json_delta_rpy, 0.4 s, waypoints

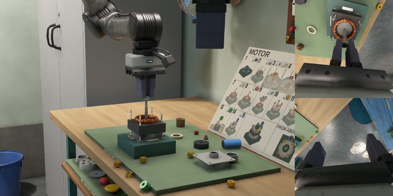R 419 -300 361, 0 0 -100, 0 -100 0, 94. L 268 203 171, 0 0 -100, -86 -51 0, 13. Base. Camera 400 -1014 418, -10 97 -21, 99 10 0

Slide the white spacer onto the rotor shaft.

{"right": {"position": {"x": 0.0, "y": -0.1, "z": -0.5}}, "left": {"position": {"x": 0.0, "y": -0.1, "z": -14.0}, "grip": 0.10}}
